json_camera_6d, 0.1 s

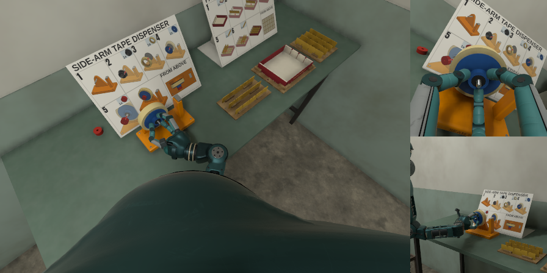R -164 -51 707, -65 -67 36, 76 -58 30, 32, tips 0 -24 152, 21 12 152, -21 12 152. Base. Camera 706, 0 -48 -88
{"arm": {"position": [-0.164, -0.051, 0.707], "rotation": [-0.009, -0.471, -0.882, 0.759, -0.577, 0.300], "gripper": 0.032, "thumb": [0.000, -0.024, 0.152], "index": [0.021, 0.012, 0.152], "middle": [-0.021, 0.012, 0.152]}, "base": [0.000, 0.000, 0.000]}

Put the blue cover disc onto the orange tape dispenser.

{"arm": {"position": [-0.164, -0.051, 0.707], "rotation": [-0.014, -0.467, -0.884, 0.759, -0.580, 0.294], "gripper": 0.034, "thumb": [0.000, -0.026, 0.152], "index": [0.022, 0.013, 0.152], "middle": [-0.022, 0.013, 0.152]}, "base": [0.000, 0.000, 0.000]}
